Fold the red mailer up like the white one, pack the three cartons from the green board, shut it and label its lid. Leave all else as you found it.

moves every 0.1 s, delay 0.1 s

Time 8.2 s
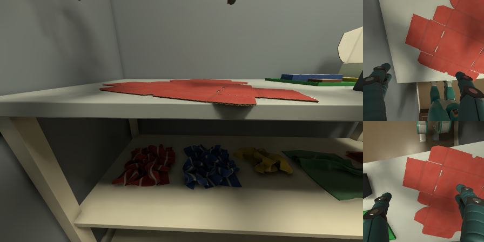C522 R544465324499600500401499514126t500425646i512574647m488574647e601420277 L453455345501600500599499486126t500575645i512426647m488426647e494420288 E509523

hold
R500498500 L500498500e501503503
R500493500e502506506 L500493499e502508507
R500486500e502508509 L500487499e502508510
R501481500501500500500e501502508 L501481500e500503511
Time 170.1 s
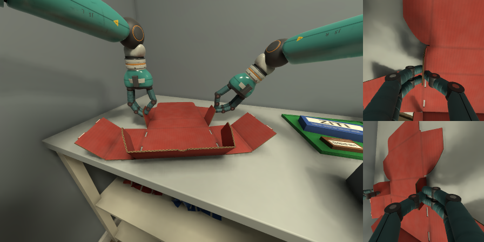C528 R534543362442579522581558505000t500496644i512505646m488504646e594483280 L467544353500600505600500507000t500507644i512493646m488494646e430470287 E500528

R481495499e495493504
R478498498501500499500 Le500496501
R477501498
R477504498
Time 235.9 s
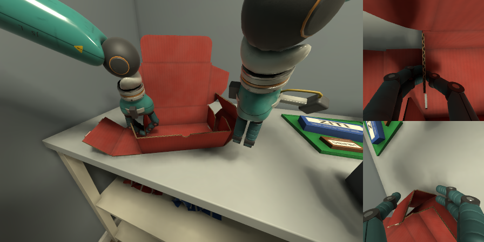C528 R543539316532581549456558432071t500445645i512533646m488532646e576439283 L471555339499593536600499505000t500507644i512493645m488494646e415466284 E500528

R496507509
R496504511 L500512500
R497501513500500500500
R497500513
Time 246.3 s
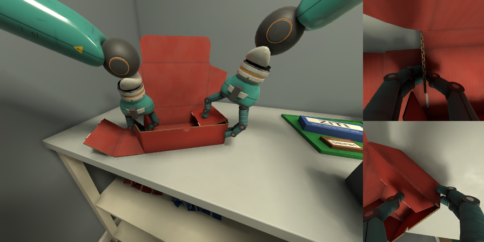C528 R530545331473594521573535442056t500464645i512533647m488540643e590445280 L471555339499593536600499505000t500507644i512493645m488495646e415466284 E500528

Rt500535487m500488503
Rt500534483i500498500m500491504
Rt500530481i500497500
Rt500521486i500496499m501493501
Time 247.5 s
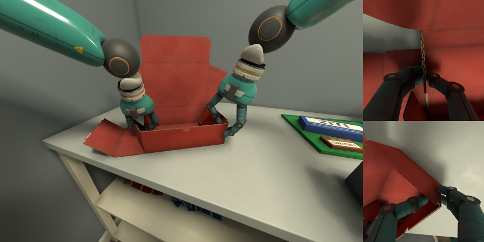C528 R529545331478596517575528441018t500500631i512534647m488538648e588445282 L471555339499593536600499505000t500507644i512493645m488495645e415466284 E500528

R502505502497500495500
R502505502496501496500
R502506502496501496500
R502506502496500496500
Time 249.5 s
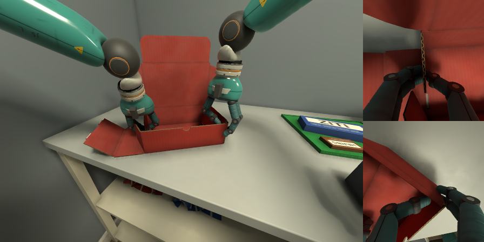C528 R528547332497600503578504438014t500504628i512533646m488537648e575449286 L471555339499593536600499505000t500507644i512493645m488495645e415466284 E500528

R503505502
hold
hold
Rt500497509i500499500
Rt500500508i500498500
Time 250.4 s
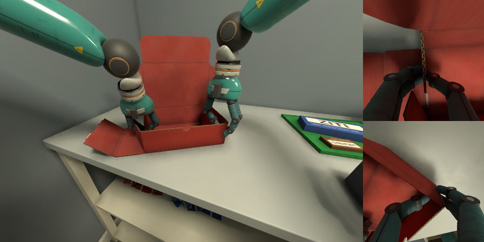C528 R528547332498600501578503438015t500502640i512533647m488535648e575449286 L471555339499593536600499505000t500507644i512493645m488495646e415466284 E500528

hold
hold
Rt500489502i500501500
Rt500487501i500503500
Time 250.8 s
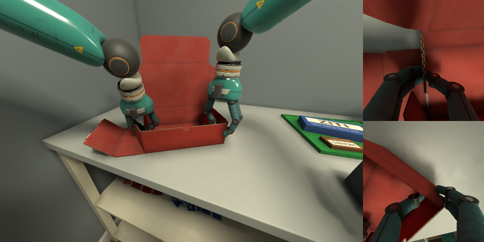C528 R529547332498600501578502438022t500493646i512532647m488534647e575450286 L471555339499593536600499505000t500507644i512493645m488495645e415466284 E500528

Rt500486500i500504500
Rt500491499
Rt500500499i500500501
Rt500509499i500499500
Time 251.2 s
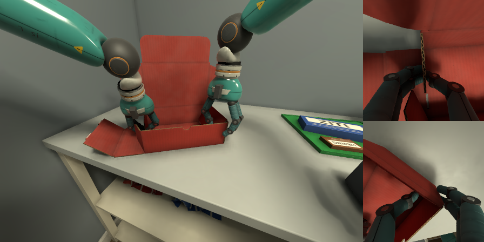C528 R529548332498600501578502438036t500480645i512535647m488532647e575450286 L471555339499593536600499505000t500507644i512493645m488495645e415466284 E500528

R501502501t500508500i500498500
Rt500506500
Rt500502500m501496500
Rm501497500
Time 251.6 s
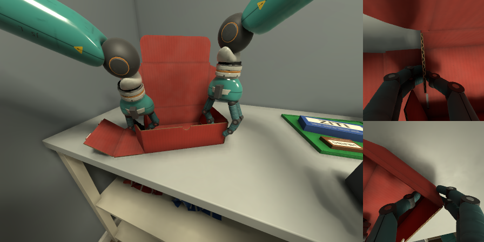C528 R529548332498600501578503438031t500484647i512533647m488532647e575450286 L471555339499593536600499505000t500507644i512493645m488495645e415466284 E500528

R501502501m501497500
hold
Ri500494500m500493500
Ri500496501m500494500
Ri500496501
Ri500496501m500496500
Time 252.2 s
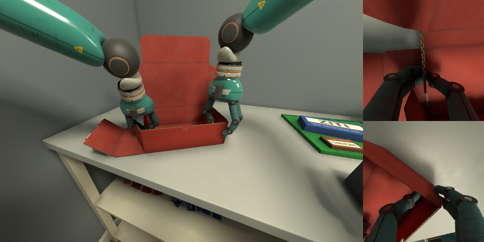C528 R529548332498600501578502438029t500484647i512530647m488530648e575450286 L471555339499593536600499505000t500507644i512493645m488495645e415466284 E500528

Ri500495501
hold
Ri500495501
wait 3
R501502501
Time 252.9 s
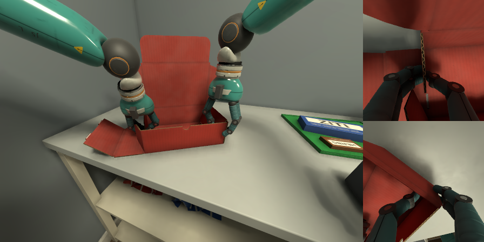C528 R529548332498600501578502438027t500484647i512527649m488529648e575450286 L471555339499593536600499505000t500507644i512493645m488495645e415466284 E500528

R502502500
R503502499
R504502499
R504502499i500498500m500498500
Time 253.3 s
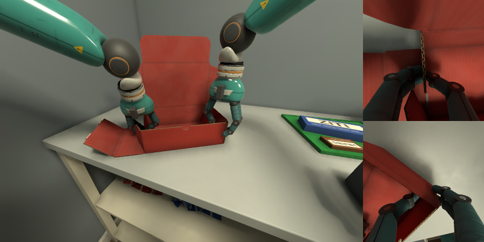C528 R530548331498600502578503438026t500483647i512525649m488527648e576449286 L471555339499593536600499505000t500507644i512493645m488495645e415466284 E500528

R505502499i500496500m500497500
hold
hold
hold
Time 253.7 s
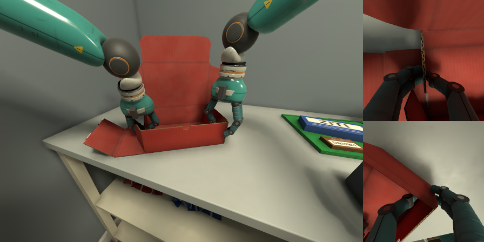C528 R531548331498600502578503438025t500481647i512522649m488525648e577449285 L471555339500593536600499505000t500507644i512493645m488495645e415466284 E500528

R504502499m500497500
R505502498
R505502498m500496500
Ri500499499
hold
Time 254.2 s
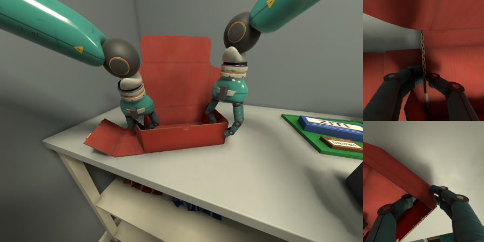C528 R531548330497600502578503438025t500480648i512521649m488523648e578448285 L471555339500593536600499505000t500507644i512493645m488495645e415466284 E500528

hold
Rt500525490i500488498m500489497
Rt500527488m500488497
Rt500525489i500489498
Rt500520491i500482495m501489497
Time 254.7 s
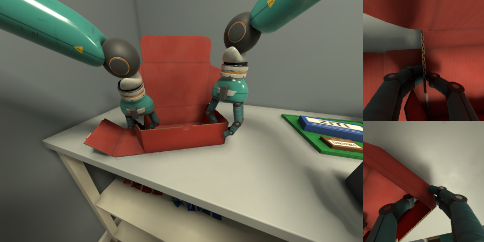C528 R531548330497600502579503438016t500485646i512517649m488520648e578448285 L472555339500593536600499505000t500507644i512493645m488495645e415466284 E500528

Rt500519492m501490497
Ri499483495m501490497
Rt500519492i499485496m502491498
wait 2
R503503502497501497500
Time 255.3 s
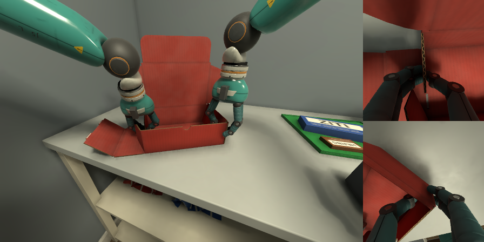C528 R532548330498600502579503438015t500485647i512515649m488519648e578448285 L471555339500593536600499505000t500507644i512493645m488495645e415466284 E500528

R503504502495501494500
R502505503495501493500
R502506503494500492500
R503507502494501492500
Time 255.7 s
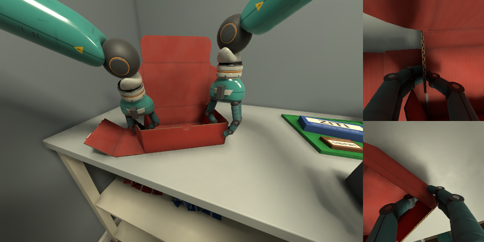C528 R531548330505600496578493438015t500486646i512515650m488520649e571451287 L472555339500593536600499505000t500507644i512493645m488495645e415467284 E500528

R503508502494501493500
hold
hold
Rt500516493
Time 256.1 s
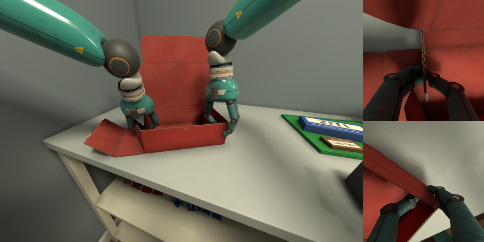C528 R531548330512599490578484439013t500488645i512515650m488520649e567453288 L472555339500593536600499505000t500507644i512493645m488495645e415467284 E500528

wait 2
R504508501
R504509501
R504510501
R504511501
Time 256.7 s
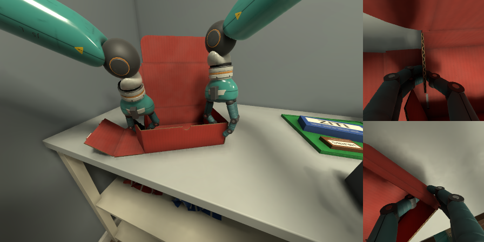C528 R531549330512599490578484439012t500488645i512515650m488520649e567454288 L471555339500593536600499505000t500507644i512493645m488495645e415467284 E500528

hold
R504510501499500499500
hold
R504510500
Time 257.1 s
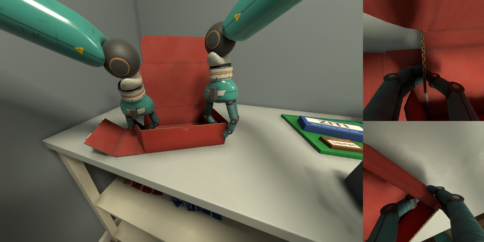C528 R531549330513599490578484439011t500489645i512515650m488520648e566454288 L472555339500593536600499505000t500507644i512493645m488495645e415467284 E500528

hold
hold
R504507501500501501500
R504504500501501502500
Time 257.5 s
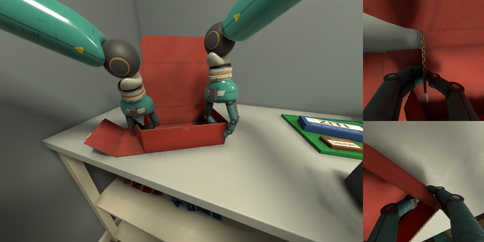C528 R531549330513599490578484439011t500489645i512514649m488520648e566454288 L472555339500593536600499505000t500507644i512493645m488495645e415467284 E500528

R504502500502500503500
R504501500502500502500
R503501501501501501500
R503501501
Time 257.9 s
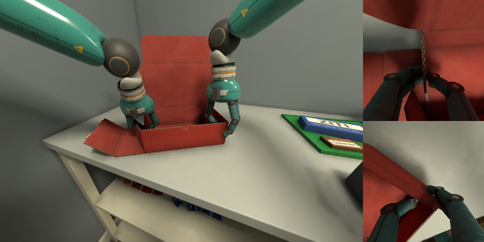C528 R531548330509599493578488439011t500488645i512513649m488519648e570452287 L471555339500593536600499505000t500507644i512493645m488495645e415466284 E500528

hold
hold
Rt500483500i500500501m500500501
Rt500485498i500501500m500501500
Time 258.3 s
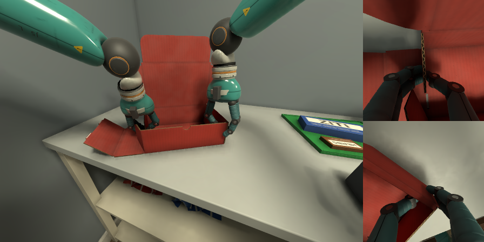C528 R532548330509599493578488438013t500486646i512513650m488519648e570452287 L471555339500593536600499505000t500507644i512493645m488495646e415466284 E500528

Rt500487496i500501500m500501500
Rt500486496i500501500m500500499
Rt500483497m500499500
Rt500482500i500499500
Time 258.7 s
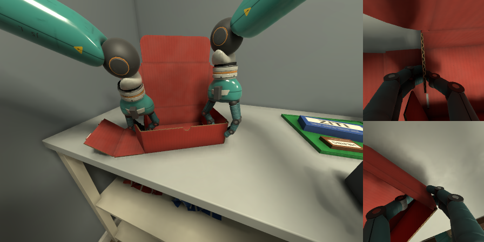C528 R532548330509599493578488438033t500467642i512514650m488520648e570452287 L471555339500593536600499505000t500507644i512493645m488495645e415466284 E500528

Rt500488503
Rt500497504m499499500
Rt500503503m499499500
Rt500504501m499499500
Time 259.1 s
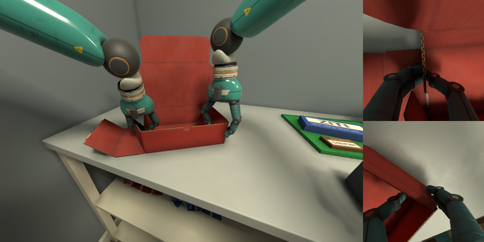C528 R532548330509599493578488438043t500457645i512514650m488520649e570452287 L471555339500593536600499505000t500507644i512493645m488495645e415466284 E500528

hold
hold
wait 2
R500504501502500503500
R501506501504500506500
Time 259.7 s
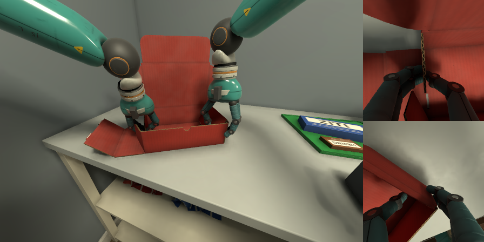C528 R532549330509599493578489438042t500458645i512514650m488521649e571451287 L471555339500593536600499505000t500507644i512493645m488495645e415466284 E500528

R501508500505500507500
R501508500505500507500
R501507500505500506500
R500507500505500506500e510497497
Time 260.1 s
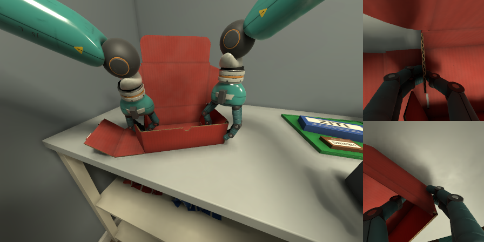C528 R532551330500600500578500438041t500459645i512514650m488521649e576451286 L471555339499593536600499505000t500507644i512493645m488495645e415466284 E500528

Re505498498
R500502501
hold
hold
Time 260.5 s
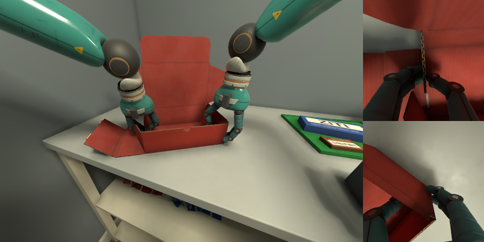C528 R532552330495600505578507438041t500459645i512514650m488520649e579450285 L471555339500593536600499505000t500507644i512493645m488495645e415467284 E500528

Rt500518501i500490495m500491496
Rt500520500i500489494m500488494
Rt500518500i500490495m500486494
R499500502500500501500t500507500i498494497m500485493
Rt500503500i497496498m500485493
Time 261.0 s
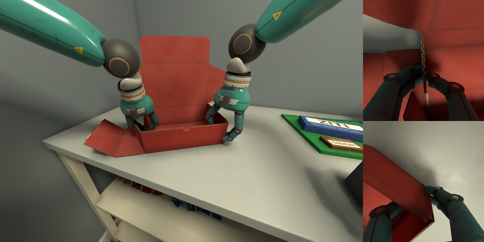C528 R533553329495600505578507438025t500471646i512510647m488516646e579450285 L471555339499593536600499505000t500507644i512493645m488495645e415466284 E500528

Rt501502501i496497499m500484494
Rt501501500i495500500
hold
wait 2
R498500502502500502500
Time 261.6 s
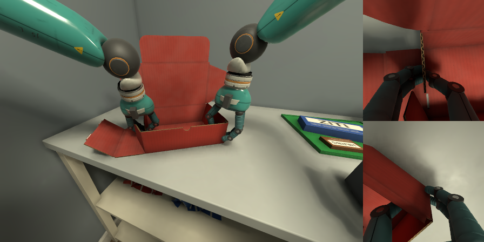C528 R533553329494600505578508438025t500470647i512510647m488513646e580450285 L471555339499593536600499505000t500507644i512493645m488495645e415467284 E500528

R498499502504500505500m500502502
R498498502505500507500m500504502
R499498501505501507500m500505503
R500498501505501506500i500497499m500503501
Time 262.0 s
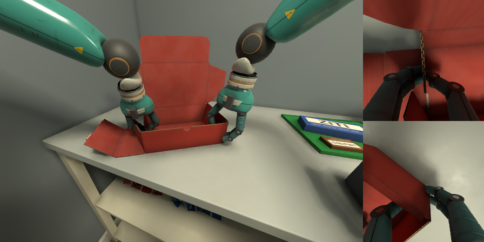C528 R533552329487599510578517439028t500470647i512512648m488517648e585449283 L471555339500593536600499505000t500507644i512493645m488495645e415467284 E500528

R500498500504500506500m500499500
Ri501496499m500495497
R499500501501500501500
hold
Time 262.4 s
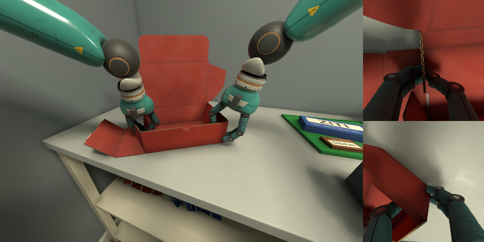C528 R533551329481597515576524440028t500470647i512512648m488517648e588448282 L471555339500593536600499505000t500507644i512492645m488495645e415467284 E500528

Rm500497499
Rt500492500i500504500m500495499
Rt500486499i500507500m500493498
Rt500481498i500510500m500491498
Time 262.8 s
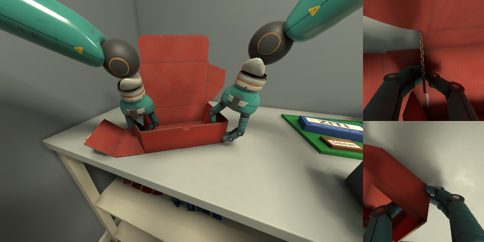C528 R533551329481597515576525440031t500467647i512513648m488517647e588448282 L471555339500593536600499505000t500507644i512493645m488495645e415467284 E500528

Rt500484497i500509500m500490497
Rt500492498i500501500m500490496
Rt500505500i500496500
hold
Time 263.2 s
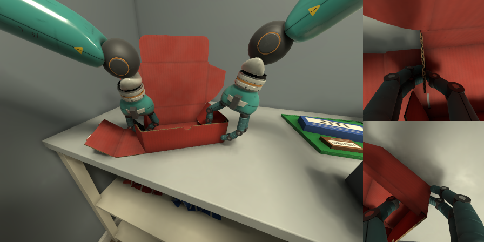C528 R533551329481597515576525440050t500450645i512522648m488513646e588448282 L471555339500593536600499505000t500507644i512493645m488495645e415467284 E500528

hold
hold
Ri500496500m500504501
Ri500493499m500507502
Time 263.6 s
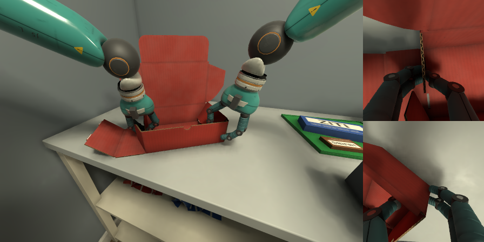C528 R533551329481597515576525440043t500455646i512519648m488511646e588448282 L471555339500593536600499505000t500507644i512493645m488495645e415467284 E500528

Ri500491499m500509503
Ri500488497m500507502
R500501501499499500500i500487496m500500501
R498501503498495497500i500486495m500496499
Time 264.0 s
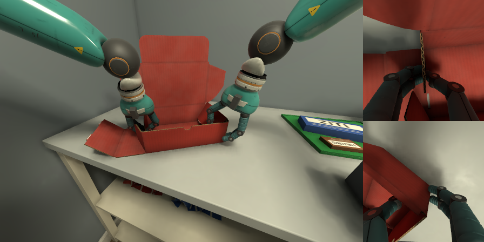C528 R533551329481597515576524440045t500456646i512517649m488519648e588448282 L471555339499593536600499505000t500507644i512493645m488495645e415467284 E500528

R497500504497491494500
R495500504496489493500
R495500504495488493500
R495500505495488493500i500503500m500497499
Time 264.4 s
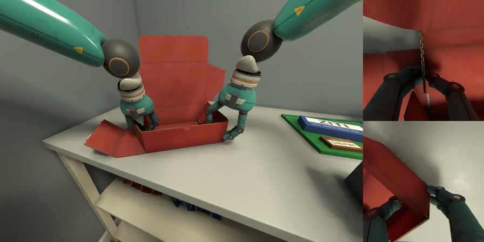C528 R533551330488599508585515449041t500457646i512514648m488516647e583450284 L471555339499593536600499505000t500507644i512492645m488495645e415467284 E500528

R494500505496489493500i500504500m500496498
R495500504497493495500i500504499m500494497
Ri500500499m500491496
Rt500501500i500495498m500489495
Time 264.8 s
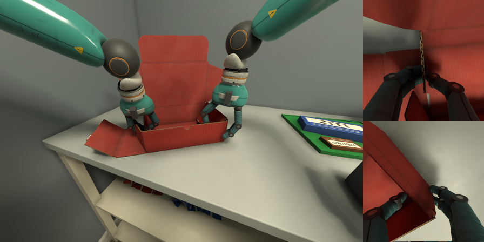C528 R532551331495600502591505460044t500457646i512520648m488517647e579452285 L471555339500593536600499505000t500507644i512492645m488495645e415467284 E500528

R499501501i500490498m500488495
hold
Ri500496500m500501501
Ri500495500m500504503
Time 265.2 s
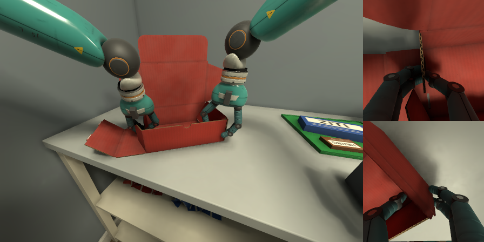C528 R532551331496600502591505460041t500457646i512518648m488512645e579452285 L471555339499593536600499505000t500507644i512492645m488495645e415467284 E500528

Ri500493500m500506504
Ri500489499m500505504
Rt500511500i500486497m500503502
Rt500522500i500483494m500498500
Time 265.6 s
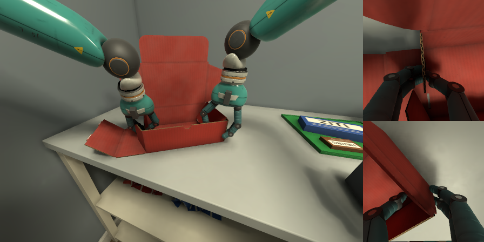C528 R532551331495600502591505460045t500457646i512519650m488519649e579452285 L471555339499593536600499505000t500507644i512492645m488495645e415467284 E500528

Rm500494496
Ri500486494
Ri500488494m500495495
Rm500493495
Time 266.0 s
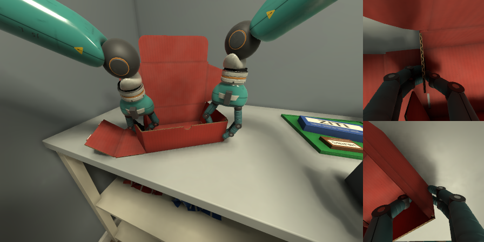C528 R532551331496600502591505460024t500476646i512516649m488517647e579452286 L471555339499593536600499505000t500507644i512492645m488495645e415467284 E500528

Ri500490495m500491495
hold
hold
hold
